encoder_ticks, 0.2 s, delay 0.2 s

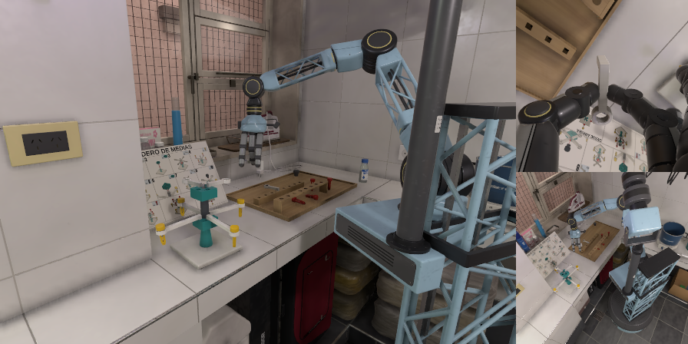R joints 17 43 71 99 -37 71 -88, 597 333 227, -10 4 -99, -87 48 11, 5, tips 0 -14 176, 30 95 176, 0 14 178, -30 98 176. Torso joints 500. Base. Camera -502 727 503, 90 -34 -27, -35 -94 1
2247,2542,2854,3175,1626,2855,1042,5,0,-14,176,30,95,176,0,14,178,-30,98,176,500,0,0,2048

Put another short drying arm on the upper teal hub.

2153,2535,2901,3167,1632,2896,987,0,0,2,169,30,94,176,0,-11,166,-30,98,176,501,0,0,2048
